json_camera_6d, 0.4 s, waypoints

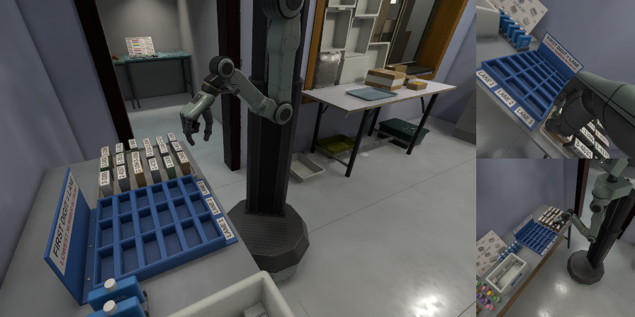R -141 -71 831, 0 85 52, -79 32 -52, 21, tips 19 28 149, 20 85 150, 8 52 89, -13 48 80. Base. Camera 587, -1 -84 -54
{"arm": {"position": [-0.141, -0.071, 0.831], "rotation": [0.608, 0.416, -0.677, -0.794, 0.321, -0.516], "gripper": 0.021, "thumb": [0.019, 0.028, 0.149], "index": [0.020, 0.085, 0.150], "middle": [0.008, 0.052, 0.089], "ring": [-0.013, 0.048, 0.080]}, "base": [0.000, 0.000, 0.000]}

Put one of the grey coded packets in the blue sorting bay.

{"arm": {"position": [-0.210, -0.127, 0.970], "rotation": [0.432, 0.481, -0.763, -0.902, 0.218, -0.373], "gripper": 0.021, "thumb": [0.019, 0.028, 0.149], "index": [0.019, 0.085, 0.150], "middle": [0.008, 0.052, 0.089], "ring": [-0.013, 0.048, 0.080]}, "base": [0.000, 0.000, 0.000]}
